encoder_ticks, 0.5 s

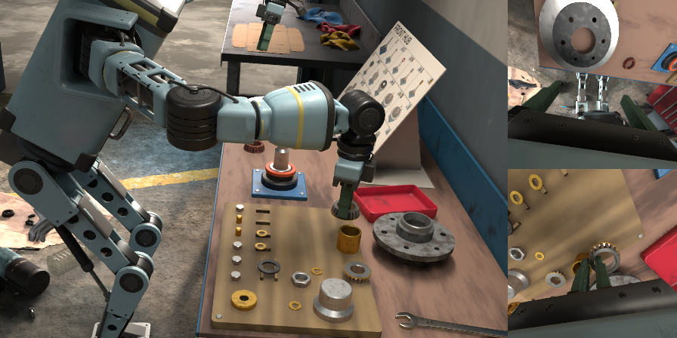R joints 111 56 -80 72 -96 93 36, 580 -459 69, -1 -1 -100, 35 94 -1, 12. L joints 138 57 -95 110 -56 92 -123, 420 227 209, -23 -27 -94, 5 -96 27, 110. Torso joints 381. Base. Camera 346 -1474 654, 4 89 -45, 100 -1 7
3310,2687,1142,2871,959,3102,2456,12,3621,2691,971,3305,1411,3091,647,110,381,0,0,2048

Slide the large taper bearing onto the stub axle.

3328,2659,1151,2578,941,3097,2166,0,3621,2692,971,3305,1410,3090,646,110,381,0,0,2048
